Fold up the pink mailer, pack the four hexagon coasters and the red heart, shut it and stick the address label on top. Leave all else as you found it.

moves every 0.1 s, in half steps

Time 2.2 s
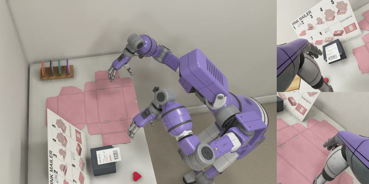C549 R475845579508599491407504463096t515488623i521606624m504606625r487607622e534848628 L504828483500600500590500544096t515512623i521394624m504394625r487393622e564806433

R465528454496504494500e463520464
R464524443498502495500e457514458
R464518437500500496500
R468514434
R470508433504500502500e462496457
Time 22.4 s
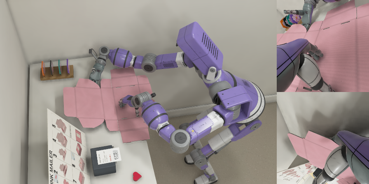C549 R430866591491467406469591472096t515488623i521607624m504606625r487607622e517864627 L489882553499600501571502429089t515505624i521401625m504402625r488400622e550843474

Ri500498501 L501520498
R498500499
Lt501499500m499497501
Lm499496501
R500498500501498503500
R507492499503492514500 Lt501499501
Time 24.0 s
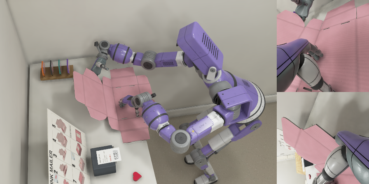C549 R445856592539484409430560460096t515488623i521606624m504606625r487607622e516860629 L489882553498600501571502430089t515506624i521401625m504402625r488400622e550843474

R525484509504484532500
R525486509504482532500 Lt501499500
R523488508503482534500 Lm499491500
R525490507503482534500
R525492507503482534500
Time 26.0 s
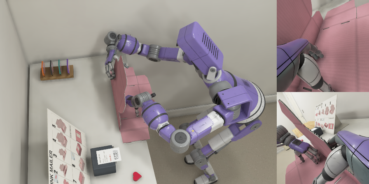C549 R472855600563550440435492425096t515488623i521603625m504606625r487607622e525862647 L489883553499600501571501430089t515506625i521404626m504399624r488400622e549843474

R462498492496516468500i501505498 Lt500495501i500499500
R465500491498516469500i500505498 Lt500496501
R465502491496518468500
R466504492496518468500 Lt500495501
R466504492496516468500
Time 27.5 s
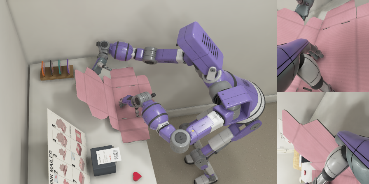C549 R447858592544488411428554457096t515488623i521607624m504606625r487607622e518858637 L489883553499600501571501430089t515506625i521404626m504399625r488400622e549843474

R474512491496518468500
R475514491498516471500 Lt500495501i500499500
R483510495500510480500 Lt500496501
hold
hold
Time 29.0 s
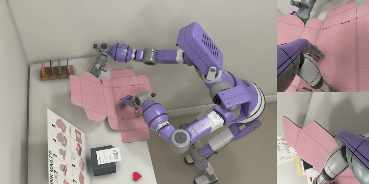C549 R443860591532480408435566463096t515488623i521605624m504606625r487607622e518859636 L489883553499600501571501430090t515506625i521403626m504399625r488400622e549843474

L504488491499496497500t500483502i500508501m500506501
L504476480499486497500t501476501i500512501m500509501
L505476463500474500500t501483500
L506488450500468500500t500513498i500492499m500499500
L506496446500466500500e524490469
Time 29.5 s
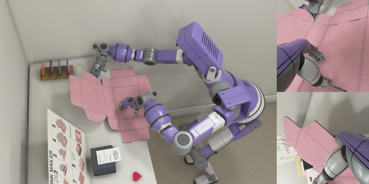C549 R442860591533480408435566463096t515488623i521605624m504606625r487607622e518859636 L490878545500600500582500443061t516485626i521413627m504406626r488402622e552840470

Ri499500500 L505500448500464500500e523490471
L504500450500464500500i500497499
L505498448500464500500
L504498450498466499500
L504500450498466499500
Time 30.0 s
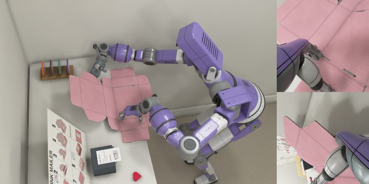C549 R442860591533480408435566463096t515488623i521606624m504606625r487607622e518859636 L492878531500600500596500474086t515504624i521403625m504403626r488402622e559839463

Ri501500500 L505498448500466500500
L505498448500466500500
L505500448498466499500
L506504450498466499500e515494487
L504510451500466500500e514496489
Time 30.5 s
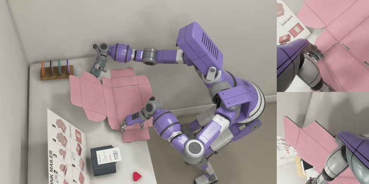C549 R442860591533480408435566463096t515488623i521606624m504606625r487607622e518859636 L493878516500600500600500507086t515504624i521403625m504403626r488402622e564838458

L503518464500474500500
L503528484
L500530496
L500524500
R500500500 L502522501
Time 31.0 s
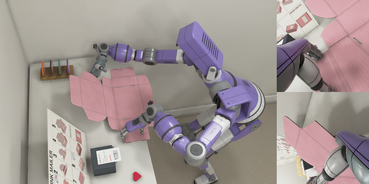C549 R443860591533480408435566463096t515488623i521606624m504606625r487607622e518859636 L493882512498600500598502518085t515504624i521403625m504404625r488402622e565841457

Lm500498500
Ri499500500
Lm500497501
hold
R504498502499496506500 Lm500496501
R513494506502490520500 Lt501499500m501496501
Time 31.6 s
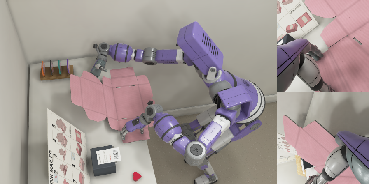C549 R444859591535481408433563461096t515488623i521606624m504606625r487607622e518858636 L493882512499600500598501518086t515504624i521403625m504404625r488402622e565841457

R521490507502484531500i501500500
R525488509503482534500 Lm501495502
R523488508504484532500
R523488508504484532500
R523490508504482532500 Lm500495501
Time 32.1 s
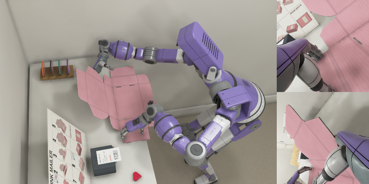C549 R451857594553499415423542452096t515488623i521606624m504606625r487607622e518858637 L493882512498600500598502518086t515504624i521403625m504404625r488402622e565841457

R523488508504482532500 Lm500494501
R525490509504484532500
R525490509502484531500i500498501 Lt501499501
R527490507502482531500i499496501 Lm500493501
R527490507504482532500i499494502e508498517
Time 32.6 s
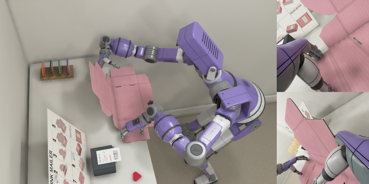C549 R459854597563519425422520440096t515488623i521605624m504606625r487607622e519858640 L493882512498600500598502518085t515504625i521403625m504404626r488402622e565841457

R527494507504484532500i499494502
R527496507504484532500i500494502
R528500506504482532500i500494501 Lm501492500
R531500505504482532500
R533504505502482531500i501497501
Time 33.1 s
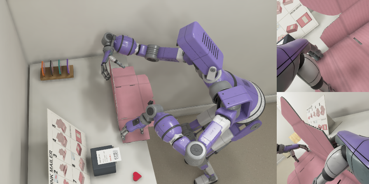C549 R468854599564542436430499429096t515488623i520599625m504606625r487607622e522859644 L493882512498600500598502518085t515503625i521403625m504403625r488402622e565841457

R534506506502482531500i501495502 Lt502500499m500492500
R538508508504480530500
R543510508507480529500i501496501e520506530
R549516508508478527500i501499500e525504539
R556522511511476524500i501501499e529506539
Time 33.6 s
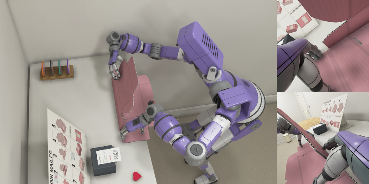C549 R480858602560563451447486417096t515488623i521597627m504606625r487607622e528862651 L493882512498600500598502518086t514504624i521403625m504402625r488402622e565841457

R554528510512476518500i501502499e531502540
R546530509510482511500e528500536
R536530507509488508500e525504528 Lt503499501
R532530507508490508500
R524524506507494505500i500498501 Lm499493501
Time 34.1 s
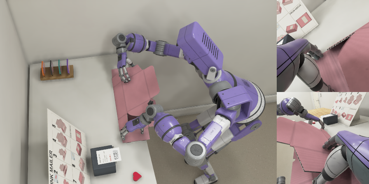C549 R491866605558574465459488409096t515488623i521600625m504608625r487607621e535864660 L493882512498600500598502518086t514504624i521403625m505402625r488402622e565841457

Ri500497501
R503508499i500496501m500497501
R501506498502498496500m500496501
R485492495499502493500r500498501 Lm498494500
R455470489492510488500i499497501m500496501 Lt504500501
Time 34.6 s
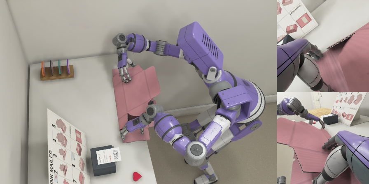C549 R490864604559572463458488410096t515488623i522598626m504606625r488607622e536864660 L493882512498600500598502518086t514503624i521403625m504401625r488402622e565841457

R435460485487518484500i499496501 Lt505500501m498495500
R432464486487522479500i499498500m500501500
R438474486489524476500i499499500m500501500 Lt505500500
R445482487490524472500i499501500r500501500 Lm499497501
R450488489493522471500i500499501
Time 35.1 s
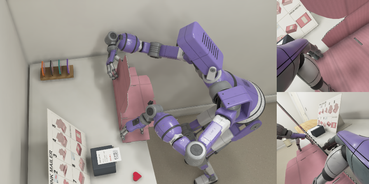C549 R474856600563553443438490422096t515488623i520597627m504606625r488607622e526860651 L493882512499600500598501517087t514504625i521403625m504401625r488402622e565841457

R456494492496520470500i500501500
R460498491496518470500 Lt506500500m499498501
R463500490496518468500i500502499
R466502492496518468500i501506498
R469504491498516469500i501509497
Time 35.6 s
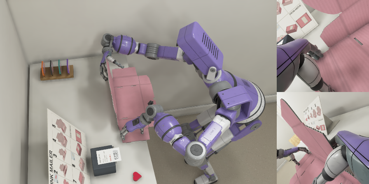C549 R464854598565531431425508434096t515488623i520596627m504606626r488607622e522857646 L493882512498600500598502517087t515504624i521403625m504401625r488402622e565841457

R469504491498516471500i501510497 Lm499499500
R469506491498516471500i500509497 Lt506499500
R471508492498516469500i500507498
R471508492496516468500
R477508492498512475500 Lm498500501
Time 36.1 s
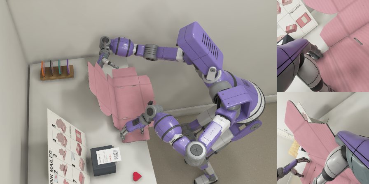C549 R456855596560511421422528444096t515488623i521605625m504606626r488607622e519856642 L493882512499600500598501517088t515504624i521403625m504401625r488402622e565841457

R489504495500506489500
hold
R497502501 Lt506498501m499501502
hold
hold
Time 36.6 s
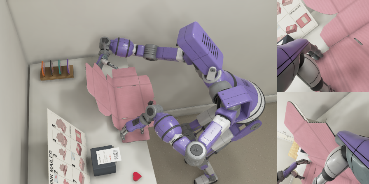C549 R456855595559509420422530446096t515488623i521606624m504606626r488607622e519856641 L493882512498600500598502517088t515505624i521403625m504401625r488402622e565841457

R496494509514500502500 L504502500t506497501m499501501
R492488518531502505500 L504482502501500498500m499502501
R491484525537504505500 L504472511501504503500t500499500
R494488524537506505500 L507470518503510508500t496501499m500501499
R495488526535510504500 L508476521502512510500t495502499m501500499
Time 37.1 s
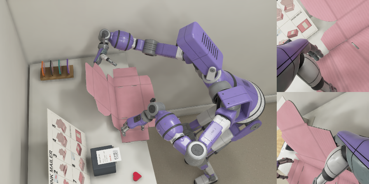C549 R454853601556534424419541459096t515488623i521606624m504606626r488607622e518848644 L494877514495600501599505513085t518503624i521403625m503403626r488402622e566839456

R497490527533516504500 L508484521502512510500
R498490530532520503500 L508488521502512510500t498501500e510494491
R499490532530522502500 L508490523502514510500
R499492537526526500500 L508490523502514510500
R500494539524528500500e526488542 L508492521504512511500
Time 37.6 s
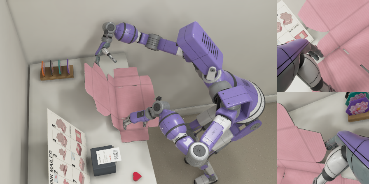C549 R453851610539555426413548490096t515488623i521606624m504606626r488607622e523845653 L496874520486599504599514501086t515504624i521403625m504403625r488402622e568839455

R508494536522516505500 L508490521504512511500
R516492529519502512500 L508490521502512510500
R522494514512488518500 L508492521502514510500
R527492503506476520500 L508492521502514510500
R528494497505470519500 L506490520502512510500
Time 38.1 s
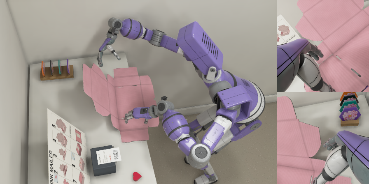C549 R458850615535569437407536489096t515488623i521606624m504606626r488607622e528843661 L498871526477597509596524489086t515504624i521403625m504403625r488402622e570840453

R527494494505468519500 L506490520502512510500
R527494494505468519500 L509492519502512510500
R527494492505468519500 L509492519504512511500
R526494490506470520500 L508492521504512511500
R525494487506470520500 L506492520502514510500
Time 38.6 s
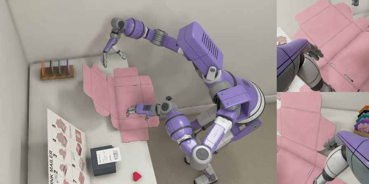C549 R465849613537580452409519463096t515488623i521606624m504606626r488607622e531844663 L500868532469594515592534479086t515504624i521403625m504403625r488402622e571842453

R523494482505470519500 L508492521502514510500
R522496479505470519500 L508492521502512510500
R522496479505468519500 L506492520502512510500
R522494479505468519500 L506490520502514510500
R522494479505470519500 L506490520502512510500
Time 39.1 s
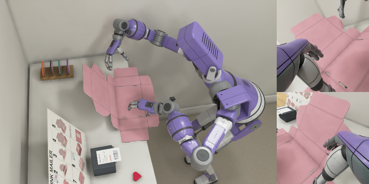C549 R472847608532589467422505438096t515488623i521606624m504606626r488607622e531845663 L502865538463590521585542468086t515504624i521403625m504403625r488402622e572843452

R522496479505470519500 L508492521504512511500
R522496479505470519500 L508492521504512511500
R524494480506470522500 L506492520502514510500
R524494480506470522500e499496502 L506492520502514510500e503498497
R524496480505470519500 L508492521502512510500
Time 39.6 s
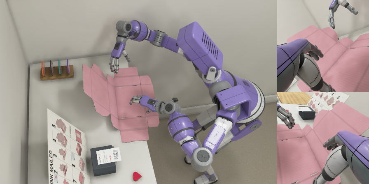C549 R477846603521596480442496418096t515488623i521606624m504606626r488607622e531846663 L504863544457586528576551460086t515504624i521403625m504403625r488402622e573845452

R524496480505468519500 L508490521502512510500
R524496480505468519500 L506492520504512511500
R521496481505470519500 L506492520504514511500
R523496482506470520500 L506492520502514510500
R524494480506470520500 L506490520502512510500
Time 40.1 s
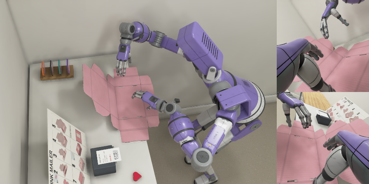C549 R483845598507599490470492405096t515488623i521606624m504606626r488607622e529846661 L505860550453581536565559453086t515504624i521403625m504403625r488402622e573846452

R523496482505472519500 L507492518502512510500
R514498489502482512500 L504496511
hold
hold
L500500500
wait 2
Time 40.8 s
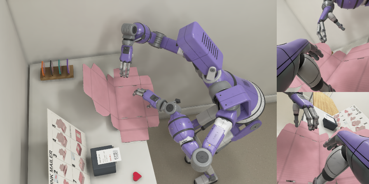C549 R485845596501600492481492402096t515488623i521606624m504606626r488607622e529847660 L506859552452579538561561451086t515504624i521403625m504403625r488402622e573847453

hold
R502500501
hold
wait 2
B496503497
B486509487
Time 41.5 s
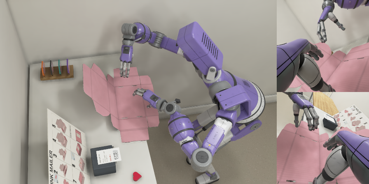C549 R486845596501600491481492402096t515488623i521606624m504606626r488607622e530847660 L506860552452579538561561450086t515504624i521403625m504403625r488402622e573847452

B473518475
B465524468
B464524467
B470519473
B483511484
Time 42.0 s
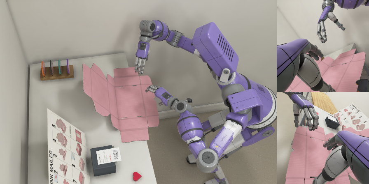C549 R509845604499600492471492405096t515488623i521606624m504606626r488607622e559847663 L525859558456579543556562444086t515504624i521403625m504403625r488402622e580847452

hold
R491504500501500498500
hold
hold
hold
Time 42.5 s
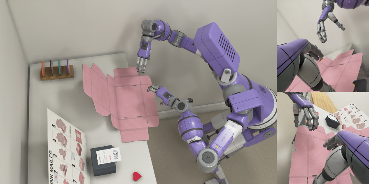C549 R510845604500600492470492405096t515488623i521606624m504606626r488607622e560846663 L525859559457579544555561444086t515504624i521403625m504403625r488402622e580847452

hold
R495504496500498500500 L499502502t500499500i500501500
R474516474501488507500 L503514503500496500500t500493500i500507500m500506500r500506500
R450530450505476513500 L506528507500494500500t500488500i500512500m500512500r500512500
R438538438506472516500 L505532509500492500500t500488500i500512500m500512500r500512500
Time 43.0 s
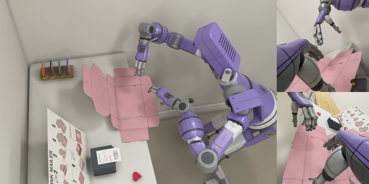C549 R504848599496600493479493402096t515488623i521606624m504606626r488607622e555848658 L526862559456579543557561445074t515498624i521409625m504408625r488407622e580851453

R438538436506472516500 L505534509500492500500t500488500i500512500m500512500r500512500
R440536437504472515500 L505534509500494500500t500493500i500506500
R438540436504472517500 L505534509500496500500t500491500i500505500m500503500r500507500
R440544441505474518500 L501534507500496500500t499500500m500502500r500502500
R446552448504476515500 L501534507t500497500i500504500m500504500r500504500
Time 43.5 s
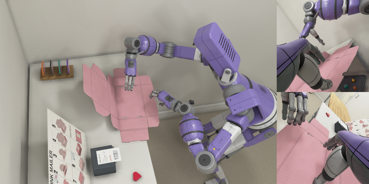C549 R487859582484599496506497400096t515488623i521606624m504606626r488607622e544850639 L527872562454579540560561448050t515485624i521421625m504419625r488420622e581860456

R463568469502484510500 L500534504t500494499i500504499m500503499
R480588487 L500536504t501480497i500511499m500506499e508520506
R488586497 L499536506t499500500i500501500m500501500e507520505
R494568499 L499534506t500504501i500498501e508522506
R497548501 L500534504e510522507
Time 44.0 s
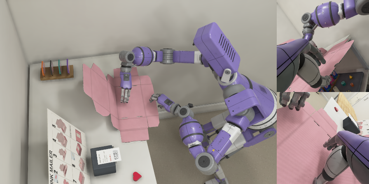C549 R481879578480598495514498401096t515488623i521606624m504606626r488607622e544858635 L527881563454579540560561448039t515479624i521426625m504424625r488423622e583867458

R499530502 L497530503e508520506
R500522500 L481520503t500501500e499510508
R500522500 L468504504e485496509
Rm500501500 L470488504e479484508
R499522502 L480476502499498497500e479476504
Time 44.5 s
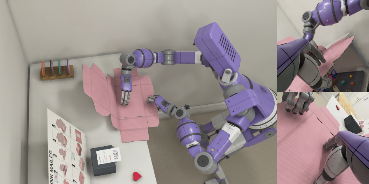C549 R481883578479598495513497401096t514486622i521606624m504605625r488607622e545860635 L522884564453579540560561448044t515483624i521424626m504423625r488423622e581868460

Rt502502501 L485466500e478468501
L485458500497500497500e474460500
Ri501501500 L475454498494500493500
Rt503503501m501502500 L462448497494500493500t497494500
L453452497492500492500
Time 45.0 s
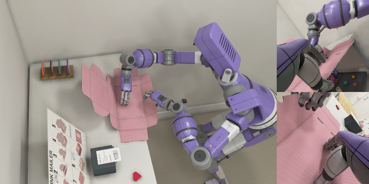C549 R480883578478597495513498401096t514486622i520606624m503606625r488607622e545860635 L517874564457582537563557447050t517489625i521424626m504423625r488423622e574857461

Ri502500500 L443462495492500492500t496490499
Rm502501501 L437476494492500492500t496489499
Rt504504502 L435488494492502492500t496489499
Ri503501500 L436498492492500492500t496489499e478456516
L441510494494500493500t496490499
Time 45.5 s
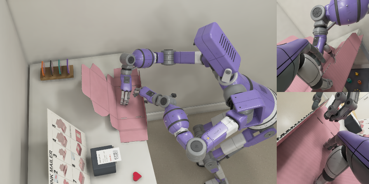C549 R480883578478597495513498401096t514487623i521605624m503607625r488607622e545860635 L503868562464588531567548443045t516484625i521424626m504423625r488423622e567843465

L450516496495500496500t496491499
Rt504504501m502500500 L459516495495500496500
L476512496
Rt505505501 L492506499t495494499
Rt505505502 L509496500503500503500
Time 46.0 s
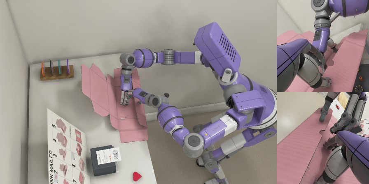C549 R480883578478597495513498401096t514487622i522607624m504607625r488607622e545859635 L496870562467590528569543442041t515479624i521424626m504423625r488423622e564840468

Ri501499500 L522490501504500506500t496497499
Rm502499501 L538490503504500506500t497499499
Rt505506502 L549492504506500507500t498501500
Ri500499501m503499501 L548500499506500507500t499503500
L545508496506500507500t500504501e523522477
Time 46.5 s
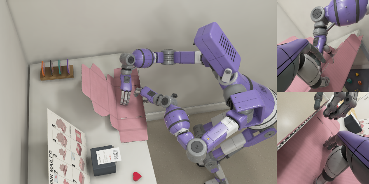C549 R480883578478597495513498401096t515487623i522607624m504607625r488607622e545859635 L507868562462587532566550444039t512477624i521424626m504423625r488423622e569846463

Ri500498501 L543512492506500507500t501504501e526524476
Rt505506502 L537512490505500504500t502504501
L520508494t503503500
hold
Rt505507502i500498501m502498501 L497502501500502500500
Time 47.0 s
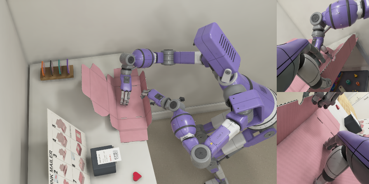C549 R480883578478597495513498401096t515487623i522606624m504607625r488607622e545860635 L515870561459584535564554446044t515483624i521424626m504423625r488423622e573850459

Rt506507502 L498502499
L498502499500500500500
Rt506508502
Rt506509502
Ri499498500
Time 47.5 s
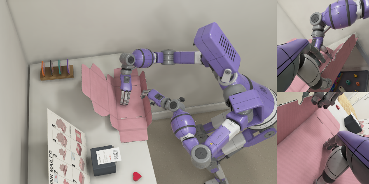C549 R480883578478597495513498401096t515487622i521606624m504607625r488607622e545860635 L515870561458584535564555445044t515483624i521424626m504423625r488423622e574850459

Rt506510503
Rt506509502m503497500 L496502500
Rt506508502 L496504500
Rt506507502
Rt506506501i501501500 L497502501
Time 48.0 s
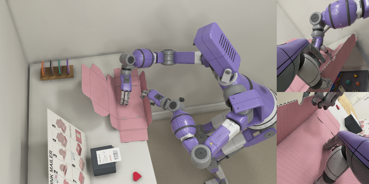C549 R480883578478597495513498401096t515487622i520604625m505607625r488607622e545860635 L514870561459584535564555445044t515483624i521424626m504423625r488423622e574850459

Rt506505501m502497501
Ri501501500m501497501
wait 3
Ri501500500
hold
Rm500496501
L495502491502496496500t500504500i500496500m500496500r500496500
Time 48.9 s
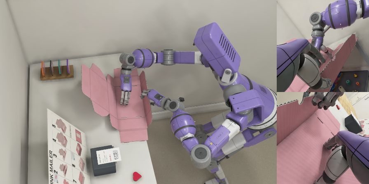C549 R480883578478597495513498401096t515487622i521606624m505607625r488607622e545859635 L514870561459584535564554446044t515483624i521424626m504423625r488423622e573850459

Rm500496502 L490506463504488486500t500509500i500490500m500491500r500491500
L485512439504482476500t500514500i500485500m500486500r500486500
Rm500495502 L483512429506478470500t500517500i500483500m500483500r500483500
L481512428506476470500t500516501i500486500m500482500r500482500
L481512428506476472500t500516499i500486499m500484500r500484500e524474475
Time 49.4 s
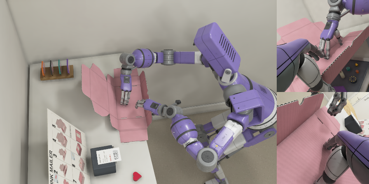C549 R480883578478597495514498401096t515487622i521605624m504607626r488607622e545860635 L511873544473590533584539462088t515504625i521402626m504401626r488400622e579847452

L475508432505480474500
Rm500495501 L458496440504486480500i500494499
L443482460502492490500
L437472486502498501500t500501500
Ri501501500 L437470510503502508500
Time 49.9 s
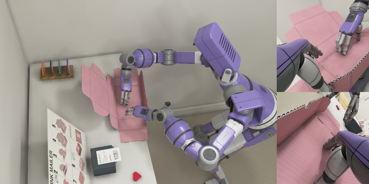C549 R480883578478597495514498401096t515486622i521605624m504607625r488607622e545859635 L498869534479591535590532471096t515514623i521396625m504394625r488393622e579841451

L442470529503502512500
Rt506505501i501501500 L451476547503500514500
L467484562503494514500e460508542
Rm499495501 L480492566502486510500t501497501
Rt505505501 L493502556502476505500
